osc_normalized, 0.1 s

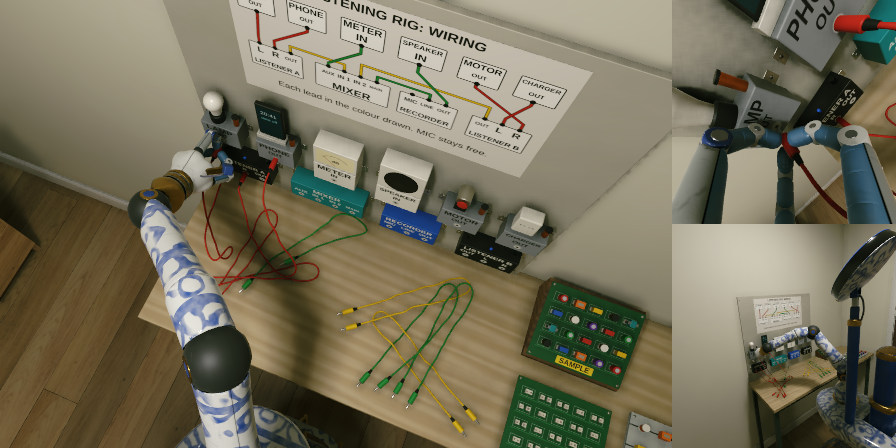R 657 342 244, 86 1 -52, -52 2 -85, 9, tips 0 -11 132, 13 6 131, -9 7 130. Base. Camera 199 -103 1282, 35 13 -93, 38 -92 1

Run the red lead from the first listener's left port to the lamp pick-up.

[-0.005, -0.001, 0.001, 0.000, 0.000, 0.000, 1.00, 0.000, 0.000, 0.000, 0.000, 0.000, 0.000, 0.000, 0.000, 0.000, 0.000, 0.000, 0.000]
